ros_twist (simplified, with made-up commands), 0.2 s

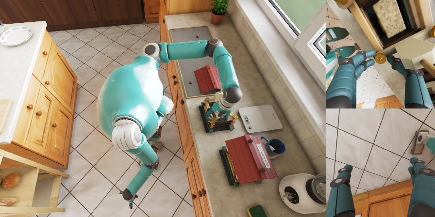R 3 -436 414, 1 1 -100, 0 100 1, 126, tips 0 -75 146, 12 74 147, -12 74 147. L 428 -15 1026, -8 1 -100, 97 -25 -8, 28, tips 0 23 146, 12 -21 147, -12 -21 146. Base. Camera 234 -480 1866, -9 49 -86, 98 18 0

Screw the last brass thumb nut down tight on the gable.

right_twist: {linear: {x: 0.000, y: 0.000, z: 0.000}, angular: {x: 0.00, y: 0.00, z: 0.00}}
right_gripper: {position: 0.126}
right_thumb: {thumb_x: 0.000, thumb_y: 0.000, thumb_z: 0.000}
right_index: {index_x: 0.000, index_y: 0.000, index_z: 0.000}
right_middle: {middle_x: 0.000, middle_y: 0.000, middle_z: 0.000}
left_twist: {linear: {x: 0.000, y: 0.000, z: 0.000}, angular: {x: 0.00, y: 0.00, z: 0.00}}
left_gripper: {position: 0.023}
left_thumb: {thumb_x: 0.000, thumb_y: 0.000, thumb_z: 0.000}
left_index: {index_x: 0.000, index_y: 0.023, index_z: 0.000}
left_middle: {middle_x: 0.000, middle_y: 0.017, middle_z: 0.005}
cmd_vel: {linear: {x: 0.000, y: 0.000}, angular: {z: 0.00}}
